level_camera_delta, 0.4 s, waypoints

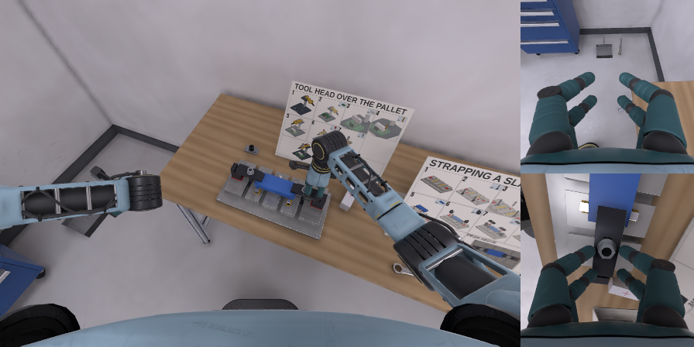R 174 675 371, 0 100 -1, 22 1 97, 30, tips 19 -23 131, 19 23 131, -19 22 131, -19 -23 131. L -389 559 291, -69 65 32, 42 0 91, 30, tips 18 23 131, 19 -23 131, -19 -23 131, -19 23 131. Base. Head 0 57. Camera 1588, 0 84 54, 100 0 0

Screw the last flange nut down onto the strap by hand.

R494500518500382501501i500500500m500500500r500500500 L500500501500500500499i500500500m500500500r500500500 B500500500
